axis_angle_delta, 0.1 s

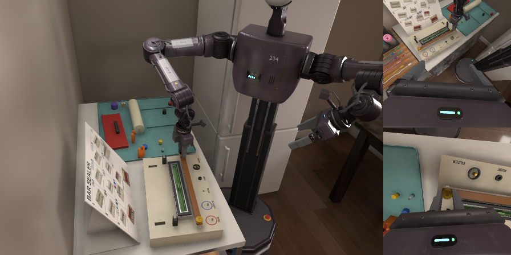R 398 -225 975, 0 0 -100, 61 79 0, 25. L 469 218 1288, -2 -67 -74, -100 3 0, 110. Base. Camera 1320 236 1830, -75 -34 -57, -46 89 6

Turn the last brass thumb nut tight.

right position: 0.0 0.0 0.1; rotation: 0.00 0.00 -1.00 27.0; gripper: 1.6
left position: 0.0 0.0 0.0
base: 0.0 0.0 0.0
